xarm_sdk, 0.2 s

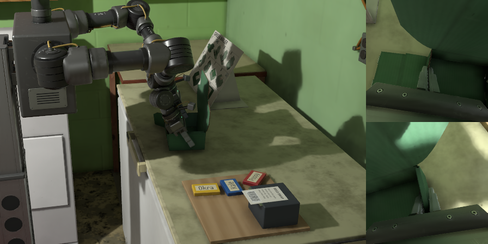R 553 -90 34, 52 -11 -85, -21 -98 -1, 11. L 589 120 56, 49 -12 -87, -22 -97 1, 1. Base. Camera 43 -1754 870, 25 88 -40, 96 -27 1
right.set_servo_cartesian([552.6, -89.8, 33.9, -179.6, -32.3, -12.5])
right.set_gripper_position(85)
left.set_servo_cartesian([589.2, 120.2, 56.3, 179.6, -30.0, -12.6])
left.set_gripper_position(11)
base.move(0.0, 0.0, 0.0)

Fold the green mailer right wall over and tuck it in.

right.set_servo_cartesian([561.3, -88.9, 26.0, -180.1, -35.0, -12.8])
right.set_gripper_position(75)
left.set_servo_cartesian([586.6, 118.4, 44.1, 179.7, -27.2, -13.7])
left.set_gripper_position(0)
